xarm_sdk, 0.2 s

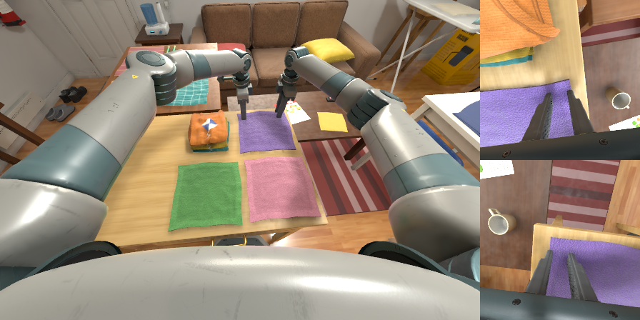R 771 -197 776, 0 7 -100, -100 -8 0, 28. L 756 -18 776, 1 -7 -100, 100 8 0, 28. Base. Head 0 57. Camera 125 -1 1340, 54 0 -84, 0 -100 0
right.set_servo_cartesian([771.2, -197.1, 776.1, -179.9, 3.7, -85.1])
right.set_gripper_position(186)
left.set_servo_cartesian([756.0, -17.8, 776.0, 179.9, 4.1, 94.5])
left.set_gripper_position(188)
base.move(0.0, 0.0, 0.0)
head.move(0.1, 57.3)

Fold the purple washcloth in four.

right.set_servo_cartesian([767.4, -197.6, 772.8, -180.1, 3.8, -85.1])
right.set_gripper_position(133)
left.set_servo_cartesian([752.4, -18.6, 772.8, 180.1, 4.0, 94.5])
left.set_gripper_position(134)
head.move(0.0, 57.2)
